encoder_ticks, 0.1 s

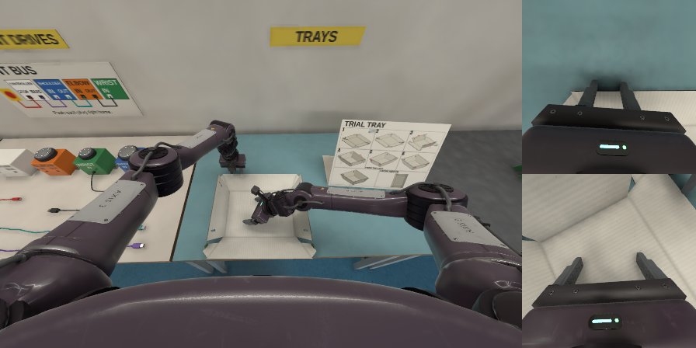R joints 57 33 -100 96 -24 -20 -115, 434 37 18, 25 54 -80, 91 -41 0, 100. L joints 70 4 -96 26 -61 -2 -71, 643 120 14, 13 -5 -99, -6 -100 5, 42. Torso joints 823. Base. Head 0 54. Camera 128 -2 705, 59 0 -81, 0 -100 0
2693,2424,912,3144,1771,1820,744,100,2847,2092,952,2341,1357,2027,1238,42,823,0,0,2048,2049,2662

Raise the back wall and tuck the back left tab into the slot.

2687,2411,904,3117,1766,1823,741,100,2835,2159,1001,2402,1358,2067,1225,42,822,0,0,2048,2051,2662
